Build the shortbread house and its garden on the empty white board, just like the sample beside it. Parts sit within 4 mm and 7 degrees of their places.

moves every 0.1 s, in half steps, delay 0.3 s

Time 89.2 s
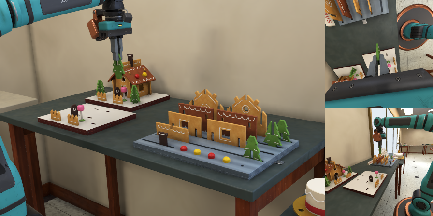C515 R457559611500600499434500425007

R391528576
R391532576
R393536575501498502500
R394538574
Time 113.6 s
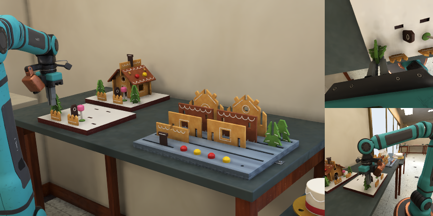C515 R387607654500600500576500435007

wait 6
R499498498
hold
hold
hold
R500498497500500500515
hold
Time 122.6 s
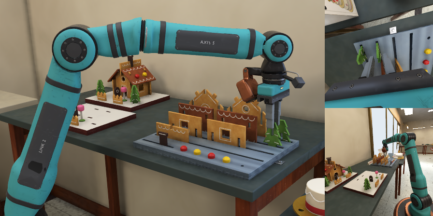C515 R576604546500600500434500425026

R497496503500500500482
hold
hold
hold
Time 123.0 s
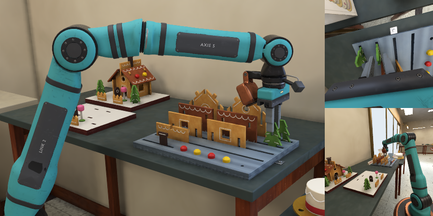C515 R576606546501600500434500425026

hold
hold
R497484500
R497470500
R497454500
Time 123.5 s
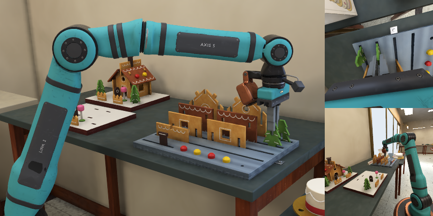C515 R576605546500600500434500425007

R497446500
R497432500
R497420500
R497408500
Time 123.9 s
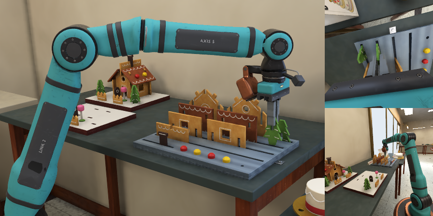C515 R576600546500600500434500425007

R497408500
R496420501
R493436504
R475452511
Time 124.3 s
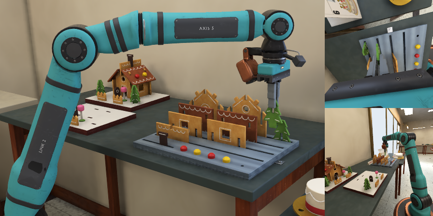C515 R576586546500600500434500425007

R458462522
R431472534
R412480546
R395486553
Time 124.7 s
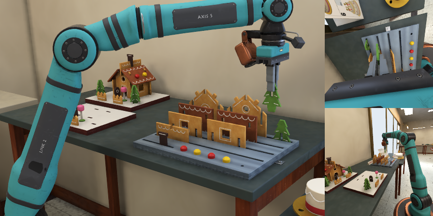C515 R574575547500600500434500425007

R385492557
R382496560
R382500560
R382502560
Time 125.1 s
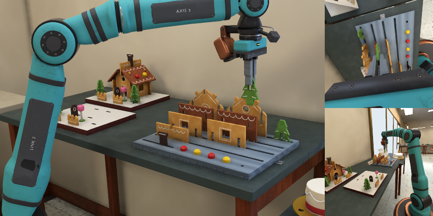C515 R558572555501600500434500425007

R380504561
R380506561
R382508560
R382508560
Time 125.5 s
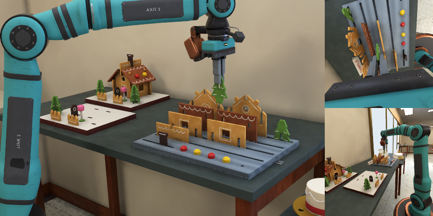C515 R534573568501600500433500425007

R383510561
R383512561501498501500
R383514561
R383514558
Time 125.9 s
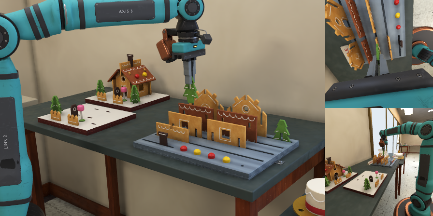C515 R516575577501600500433500425007

R383514560
R384516559
R384518559
R384520559500498500500
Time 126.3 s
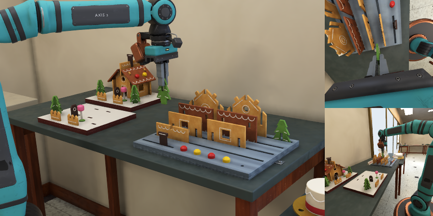C515 R494578589501600500434500425007

R384520559
R384522559
R385524560
R385526560
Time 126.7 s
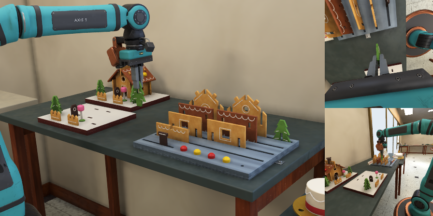C515 R473581600501600499434500424007

R387530558
R391534555
R400536552
R418538542
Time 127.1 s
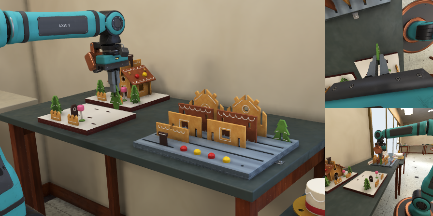C515 R452586611501600499435500424007

R437538534
R462536520
R479530510
R494518502
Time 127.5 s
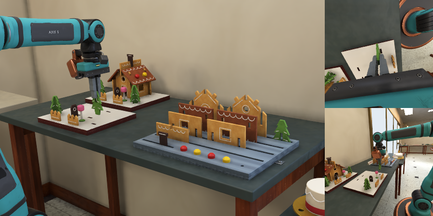C515 R434595620501600499435500424007

R497508500
hold
hold
hold
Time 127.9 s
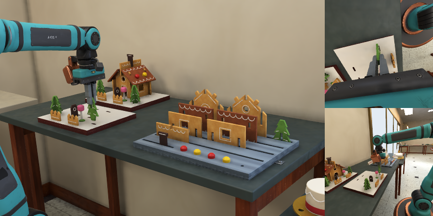C515 R432599621501600499435500424007

hold
hold
R500498497
hold
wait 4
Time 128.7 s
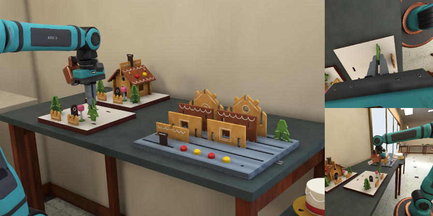C515 R432599621501600499435500424007

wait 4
R499502498
R499506498
R499510498501500502500
R499512498
R499512498
R499512498
R499510498
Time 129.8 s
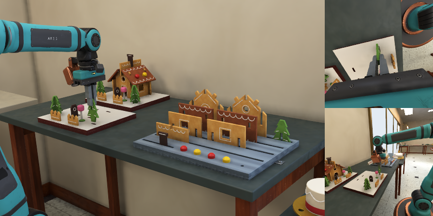C515 R432600621500600500435500424007

R499510498
R499510498
R499510498
hold
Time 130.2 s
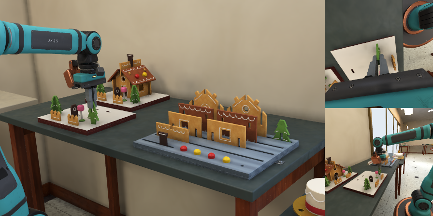C515 R432603621500600500435500424007

hold
R499498498
hold
hold
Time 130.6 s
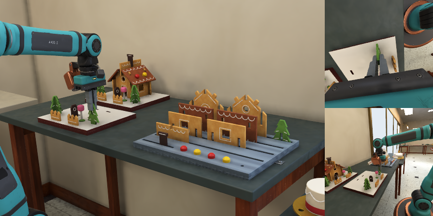C515 R432604621500600500435500424007

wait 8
R500498500500500500515
hold
hold
hold
hold
hold
R497482500
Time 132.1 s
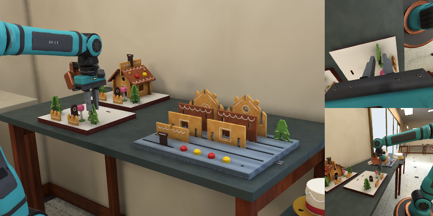C515 R432604621500600500435500424022

R499466498
R500448497
R506442495
R525436486500506500500
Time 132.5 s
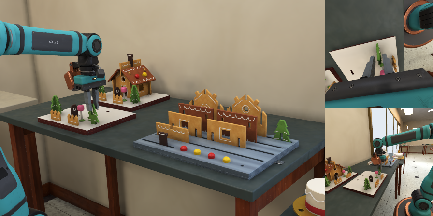C515 R432604621500600500435500424022

R550436478500512500504
R573440468500524500500
R589448461499536499500
R594458458499544499500
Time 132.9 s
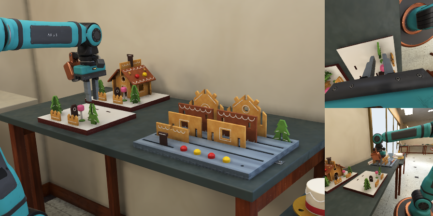C515 R433594620500600500434500425022

R591468458499546499500
R585476462498544499500
R581480465498544499500
R577484465499544497500
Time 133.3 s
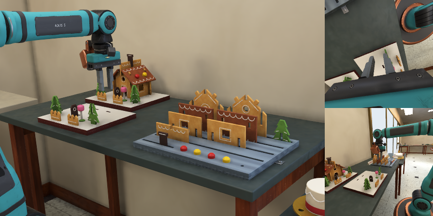C515 R449584614499600500421500439026

R574486466499546497500
R571488467499546497500
R568488469500546500500
R566492470500544500500
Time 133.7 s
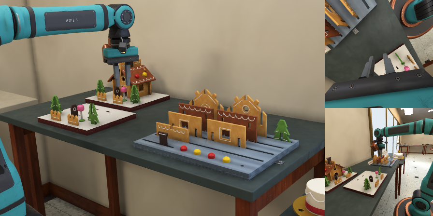C515 R464580608499600500407499464026

R565492471500544498500
R564492471498544498500
R562492473498544498500
R562492472498544500500
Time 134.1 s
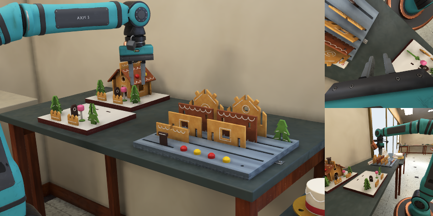C515 R477579602499600500400499492026

R561494472500546500500
R560494473500546498500
R559496473499544498500
R559496474499544498500
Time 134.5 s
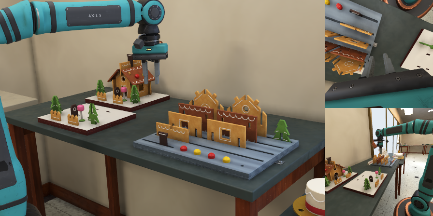C515 R490577596499600500403499524026

R558496474500544500500
R558498473500544500500
R558498472499544498500
R558498474499544498500
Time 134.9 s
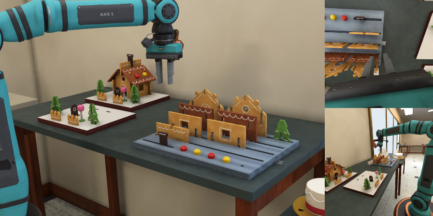C515 R500577592500600500412500548026

R557498474499544498500
R558498473500544500500
R559500475500544500500
R559500474498544499500
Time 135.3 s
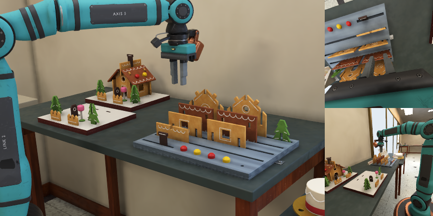C515 R511577587500600500429500571026

R560500474498544499500
R558500473498546499500
R561500473500546500500
R561502474500544500500
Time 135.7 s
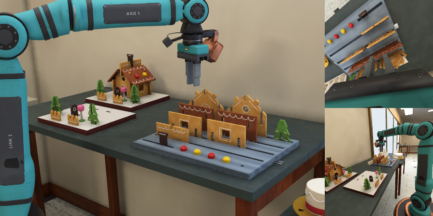C515 R523577583499600500452499588026

R562502472501544498500
R563504473498544498500
R563504470498544498500
R566506472498544500500
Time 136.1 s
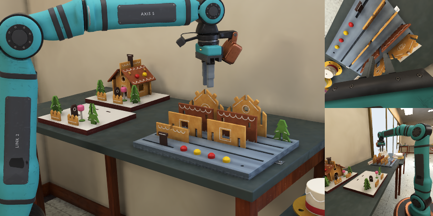C515 R534578578499600500479500598026

R568506470500544500500
R570508471500544500500
R572510469500544500500
R577512467500544498500
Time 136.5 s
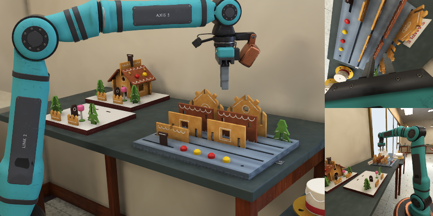C515 R546579573500600500507500600026

R581516465499544498500
R587520463499544498500
R592526460500544500500
R594536460500540500500
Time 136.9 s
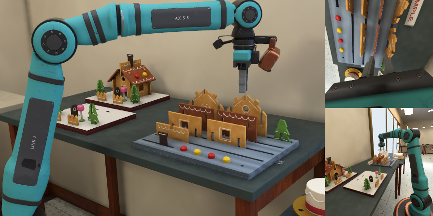C515 R560581567499600500535500594026

R593544459500534500500
R576552468499520498500
R555554475
R528546486499502499500
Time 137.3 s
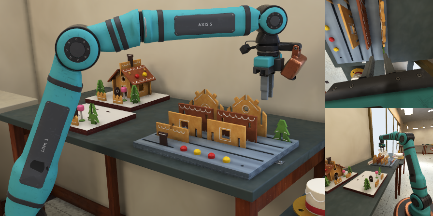C515 R577586559499600501560500580026

R509536495
R500520500
hold
hold
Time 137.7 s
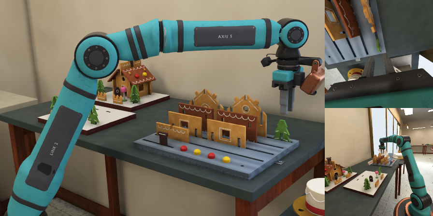C515 R589596554500600500567500574026

hold
hold
hold
R497494503
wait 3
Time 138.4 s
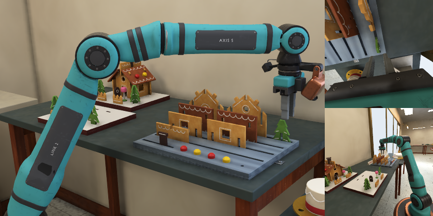C515 R590599554500600500567500574026

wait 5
R496508501
R496520501
R496534501
R497540500
R497544500
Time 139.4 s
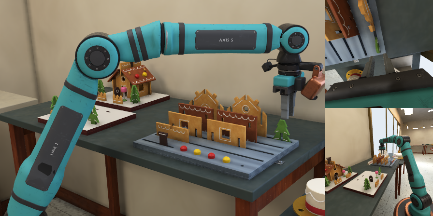C515 R590599555500600500567500574026

R497542500
R496534501
R499522501
R499510501
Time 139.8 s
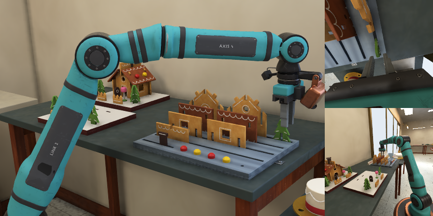C515 R589607555500600500567500574026

hold
hold
R497496500500500500482
hold
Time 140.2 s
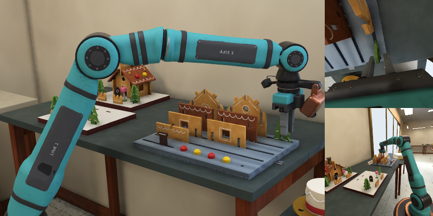C515 R590612555500600500567500574026

hold
hold
hold
hold
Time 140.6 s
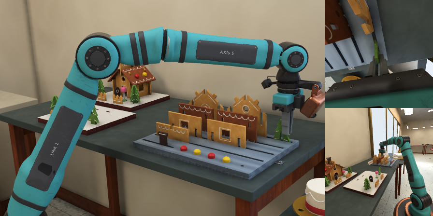C515 R590612555500600500567500574007

R496484501
R496470501
R497454500
R497444500
R499428501
R499412501
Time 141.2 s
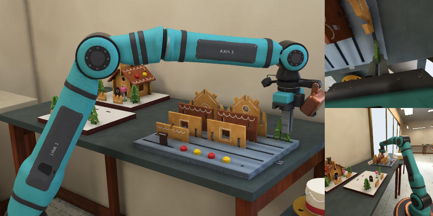C515 R589610555500600500567500574007

R499396501
R494390503
R480390507500498500500
R462400515500494500500
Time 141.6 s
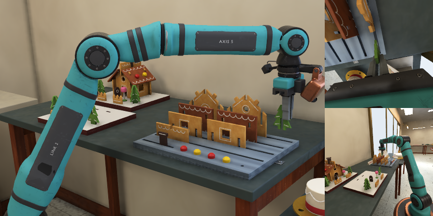C515 R589598555500600500567500574007

R436412528500488500500
R414424538500480500500
R397440545500474500500
R389452549500472500500
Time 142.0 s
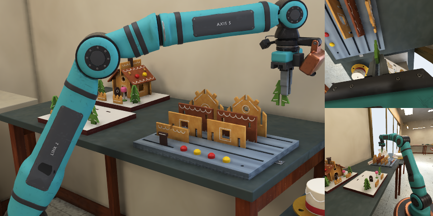C515 R586577556500600500565500576007

R384464551500468500500
R383472551500466500500
R380478553500464500500
R381484553500462500500
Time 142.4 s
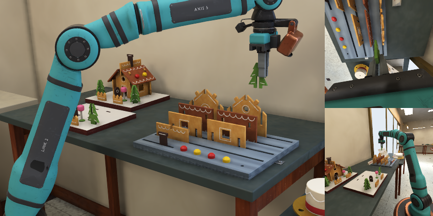C515 R570568564500600500554500584007

R381488553500460500500
R381492553501460502500
R379496551501458502500
R378498551502458502500
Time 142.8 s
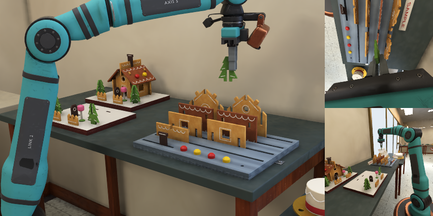C515 R546564574500600499531500595007

R380500552502456500500
R382502553502456500500
R382504553500456500500
R380506552500458502500
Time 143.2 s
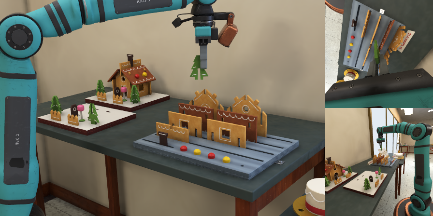C515 R527563583500600500508500600007

R380508550500458502500
R381512551502458500500
R382514550502458501500
R382514552502460501500
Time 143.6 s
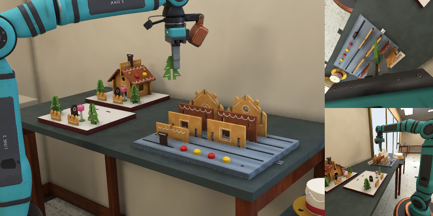C515 R505564593500600499480501598007

R384516552501462503500
R383518553502464501500
R383522552502466501500
R382524551502468501500
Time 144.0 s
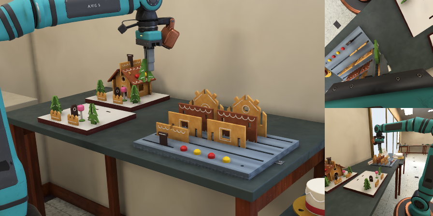C515 R484567602500600499454501589007

R384528550502470501500
R385530550502474501500
R391532547501480501500
R399536543501486501500
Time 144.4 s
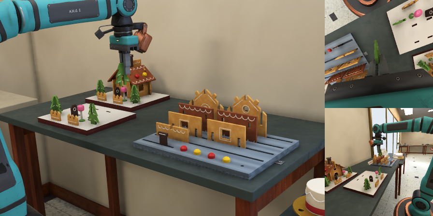C515 R463571612500600499436501577007

R417538537501492501500
R437538529
R462536517
R481530508
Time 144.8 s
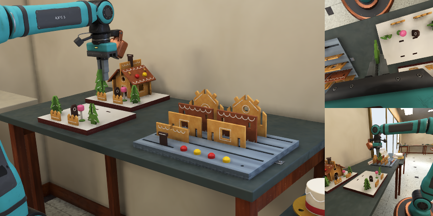C515 R443578620500600499425501566007

R494518502
hold
hold
hold
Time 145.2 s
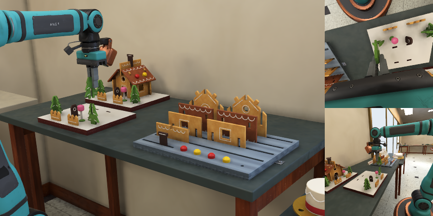C515 R434585624500600500424500565007

hold
hold
hold
R500500497
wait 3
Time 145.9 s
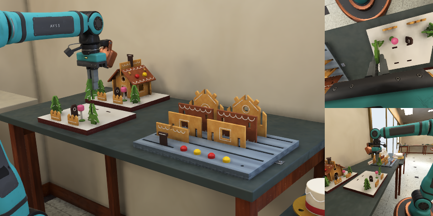C515 R434586624500600500424500565007

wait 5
R497504497
R497512497
R497518497500498500500
R497520500
R497524500
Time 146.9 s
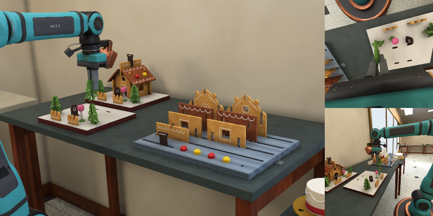C515 R434587624500600500424500566007

R499530498
R499532498
R499528498
R497522497
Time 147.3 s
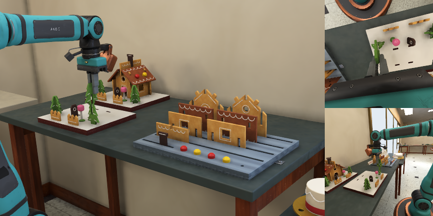C515 R434590624500600500424500565007

R499516498
R499508498
hold
hold
